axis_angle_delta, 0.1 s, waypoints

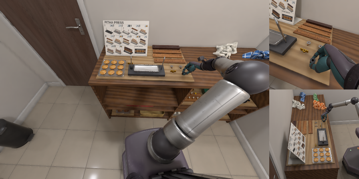R 522 -355 60, 9 44 -89, 98 -21 0, 7, tips 15 31 124, 15 63 126, 7 44 67, -9 40 60, -21 39 54. Base. Camera 15 138 600, 60 -10 -80, -17 -98 0

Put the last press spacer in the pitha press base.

position: 1.4 2.3 2.5; rotation: 0.33 0.18 0.93 0.1; gripper: 0.0; thumb: 0.0 1.1 -0.3; index: 0.2 -1.1 -0.3; middle: 0.0 0.0 -0.2; ring: 0.0 0.1 -0.2; little: 0.0 0.0 0.1
